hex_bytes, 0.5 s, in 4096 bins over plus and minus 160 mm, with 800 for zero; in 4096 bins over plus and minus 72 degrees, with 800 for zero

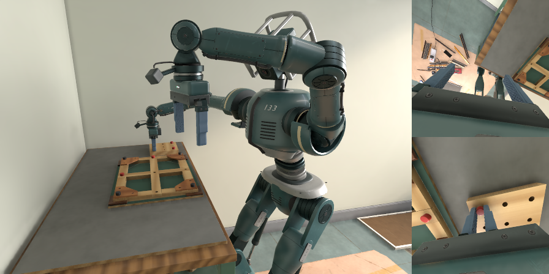R -298 478 1429, 0 100 0, -22 0 98, 16. L -39 163 593, 0 100 0, -47 0 88, 110. Base. Camera 529, 0 28 96, 100 1 0

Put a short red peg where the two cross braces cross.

8077A2669800800800FF2800800800800800800000800800800
